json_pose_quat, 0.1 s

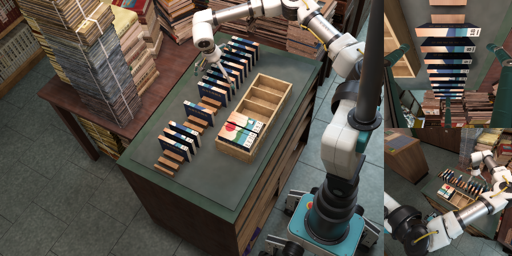R 654 -260 138, 0 -29 -96, 86 -48 15, 175, tips 0 -110 191, 95 55 191, -95 55 191. Base. Camera -18 717 1397, 40 -42 -81, -84 -52 -15
{"arm": {"position": [0.654, -0.260, 0.138], "rotation": [0.128, 0.857, 0.493, -0.074], "gripper": 0.175, "thumb": [0.000, -0.110, 0.191], "index": [0.095, 0.055, 0.191], "middle": [-0.095, 0.055, 0.191]}, "base": [0.000, 0.000, 0.000]}

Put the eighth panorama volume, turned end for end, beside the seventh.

{"arm": {"position": [0.653, -0.260, 0.135], "thumb": [0.000, -0.109, 0.192], "index": [0.093, 0.054, 0.193], "middle": [-0.094, 0.054, 0.191]}}
